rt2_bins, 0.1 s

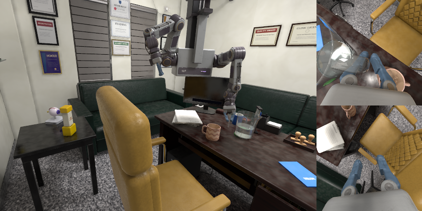R 306 -303 466, 12 32 -94, 96 -27 4, 34. L 414 139 196, 64 -26 -73, -57 -79 -23, 5. Base. Camera 1245 -461 578, -94 15 -32, 14 99 4

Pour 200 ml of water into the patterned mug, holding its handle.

0 130 129 121 123 128 142 135 118 121 129 128 128 113 254 128 128 128
